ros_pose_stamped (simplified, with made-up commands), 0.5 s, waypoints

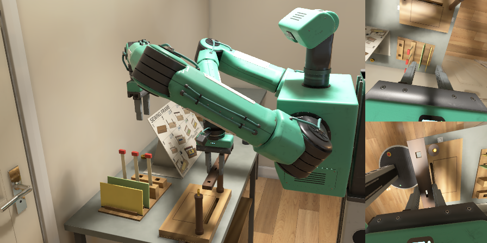R 340 84 225, -1 0 -100, 100 1 -1, 29. L 597 60 389, 0 -1 -100, 0 100 -1, 46. Base. Camera 58 1136 802, 33 -88 -35, -94 -33 -3
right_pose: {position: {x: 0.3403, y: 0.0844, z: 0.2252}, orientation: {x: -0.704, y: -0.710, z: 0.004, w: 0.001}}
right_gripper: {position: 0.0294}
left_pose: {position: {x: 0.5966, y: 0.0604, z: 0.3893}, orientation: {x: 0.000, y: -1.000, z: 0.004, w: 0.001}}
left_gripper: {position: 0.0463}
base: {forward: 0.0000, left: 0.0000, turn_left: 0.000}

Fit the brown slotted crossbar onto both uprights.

right_pose: {position: {x: 0.3406, y: 0.0835, z: 0.2197}, orientation: {x: -0.704, y: -0.710, z: 0.003, w: 0.001}}
right_gripper: {position: 0.0003}
left_pose: {position: {x: 0.5964, y: 0.0600, z: 0.3894}, orientation: {x: 0.000, y: -1.000, z: 0.004, w: 0.000}}
